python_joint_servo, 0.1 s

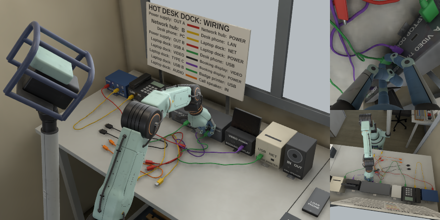R joints -12 21 79 -14 48 18, 631 88 44, 33 -7 -94, 94 2 33, 21, tips 0 29 102, 12 0 146, -15 0 147. Torso joints 41. Base. Camera -501 -759 1179, 59 56 -58, 65 -76 -7
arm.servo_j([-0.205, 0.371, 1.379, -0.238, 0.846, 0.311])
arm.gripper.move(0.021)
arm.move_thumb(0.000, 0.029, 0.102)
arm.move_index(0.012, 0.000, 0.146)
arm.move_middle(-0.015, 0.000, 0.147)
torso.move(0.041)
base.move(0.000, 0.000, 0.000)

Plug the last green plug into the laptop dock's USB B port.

arm.servo_j([-0.205, 0.364, 1.391, -0.241, 0.837, 0.313])
arm.gripper.move(0.006)
arm.move_thumb(0.000, 0.029, 0.103)
arm.move_index(-0.009, 0.002, 0.137)
arm.move_middle(0.007, 0.002, 0.139)
